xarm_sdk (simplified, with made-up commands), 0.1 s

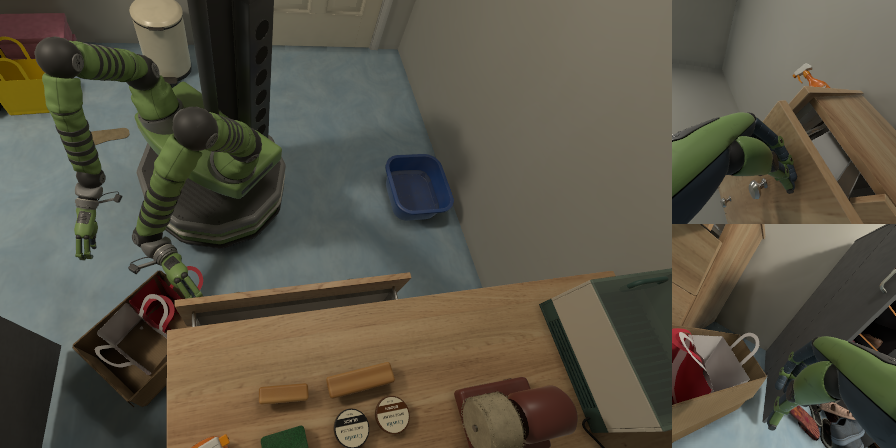R 595 28 429, 35 12 -93, 77 52 36, 32, tips 15 17 147, 23 64 144, 6 64 144. L 551 498 652, 14 84 -53, -9 -52 -85, 0, tips 12 -33 146, 22 -39 141, 6 -45 143. Camera 718 833 1783, -47 -14 -87, -56 81 17
right.set_servo_cartesian([595.4, 27.7, 429.5, 158.7, 5.1, 122.0])
right.set_gripper_position(229)
right.move_thumb(14.8, 17.3, 146.5)
right.move_index(23.2, 64.1, 143.6)
right.move_middle(6.5, 64.3, 143.5)
left.set_servo_cartesian([550.6, 498.1, 652.1, -122.0, 0.3, -9.4])
left.set_gripper_position(0)
left.move_thumb(12.0, -32.6, 145.7)
left.move_index(22.3, -39.4, 140.6)
left.move_middle(6.3, -45.0, 143.5)

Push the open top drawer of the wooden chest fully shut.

right.set_servo_cartesian([595.3, 27.6, 429.4, 158.7, 5.2, 122.0])
right.move_thumb(14.8, 17.0, 146.2)
right.move_index(23.2, 63.5, 143.6)
right.move_middle(6.5, 63.5, 143.5)
left.set_servo_cartesian([577.1, 522.4, 650.0, -122.1, 0.2, -9.7])
left.set_gripper_position(3)
left.move_thumb(12.2, -34.8, 144.8)
left.move_index(25.2, -46.3, 142.9)
left.move_middle(6.3, -45.1, 143.0)
